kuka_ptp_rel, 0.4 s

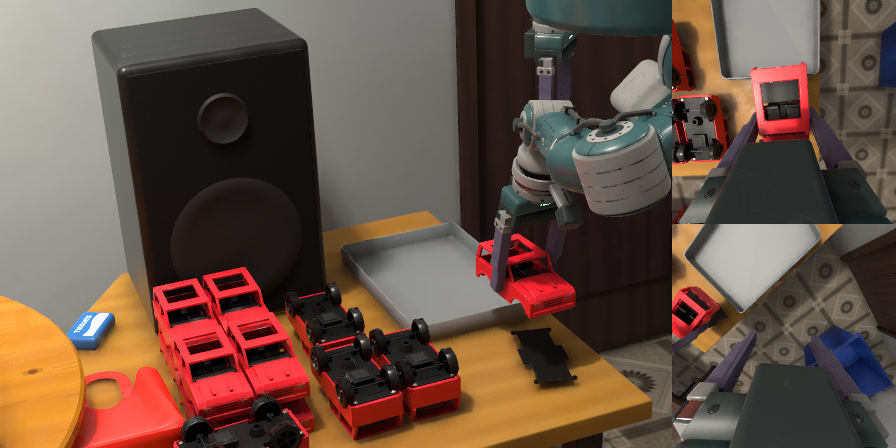R joints 94 18 -79 104 -83 101 -94, 294 -35 239, 0 0 -100, 0 -100 0, 80. L joints 60 73 -77 135 67 -72 21, 272 198 110, 19 -17 -97, -68 -74 0, 66. Torso joints 240. Camera -104 1465 767, 41 -82 -40, -90 -42 -7

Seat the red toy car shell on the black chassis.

L: PTP_REL {A1 -5.10, A2 6.83, A3 -3.33, A4 -0.77, A5 0.04, A6 8.61, A7 -20.32}
L: GRIP(61.8)
